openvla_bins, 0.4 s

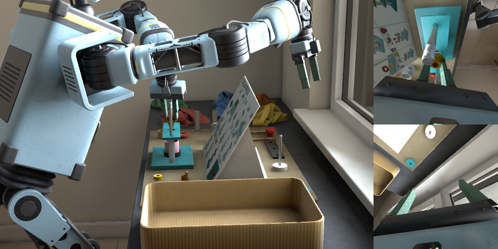R 370 -131 1630, 25 96 15, 46 -26 85, 110. L -53 -31 1834, 9 85 51, -97 -4 23, 24. Base. Camera 654, -3 -96 -28

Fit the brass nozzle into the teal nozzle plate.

128 128 128 128 128 128 255 128 141 132 128 128 128 33 128 128 128
